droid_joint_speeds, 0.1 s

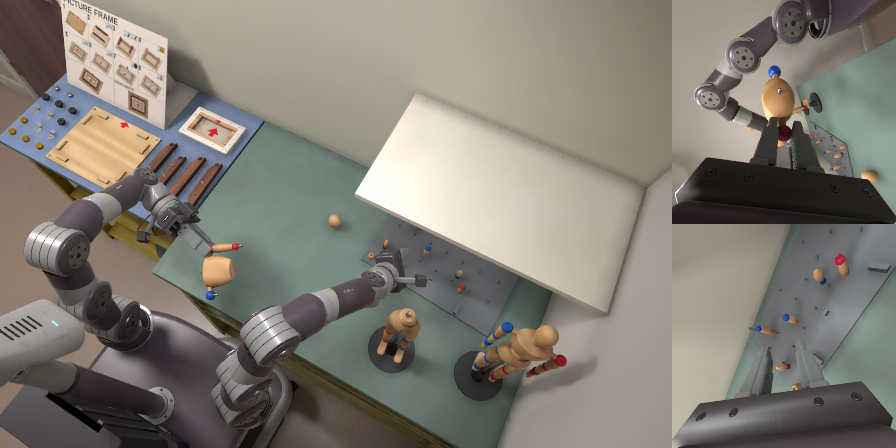R joints 26 16 1 111 -108 -12 -34, 549 -374 134, 74 -14 -66, -60 -57 -56, 34. L joints 12 0 5 122 -115 -100 110, 294 33 254, -21 -95 -22, 49 10 -87, 20. Torso joints 524. Base. Camera 56 -439 1284, 39 21 -90, 49 -87 0

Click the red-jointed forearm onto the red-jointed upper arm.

[-0.01, 0.36, -0.17, -0.07, -0.11, 0.70, -0.09, 0.64, 0.00, 0.00, 0.00, 0.00, 0.00, 0.00, 0.00, 1.00, 0.000, 0.000, 0.000, 0.00]
